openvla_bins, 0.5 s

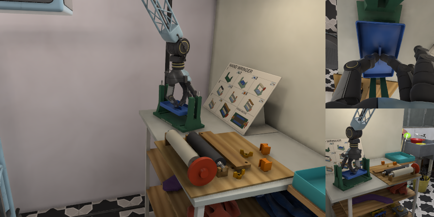R 77 -24 1226, 3 93 36, 85 -21 49, 0, tips 0 -12 175, 30 100 175, 0 10 177, -30 100 175. Camera 471, 3 -94 -33

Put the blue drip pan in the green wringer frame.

128 139 132 128 128 128 0 128 128 128 128 128 128 128 128 128 128 128 128
